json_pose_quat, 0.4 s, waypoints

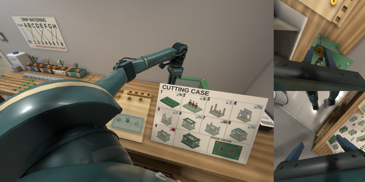R 329 -126 383, 0 0 -100, 0 100 0, 110. L 578 367 171, 0 0 -100, 58 81 0, 35. Base. Head 53 38. Camera 81 68 541, 47 62 -62, 80 -61 0
{"right": {"position": [0.329, -0.126, 0.383], "rotation": [0.000, 0.000, 1.000, 0.000], "gripper": 0.110}, "left": {"position": [0.578, 0.367, 0.171], "rotation": [0.003, 0.306, 0.952, -0.001], "gripper": 0.035}, "base": [0.000, 0.000, 0.000], "head": [0.920, 0.671]}

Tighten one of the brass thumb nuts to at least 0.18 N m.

{"left": {"position": [0.578, 0.367, 0.170], "rotation": [0.003, 0.331, 0.943, -0.001], "gripper": 0.000}}
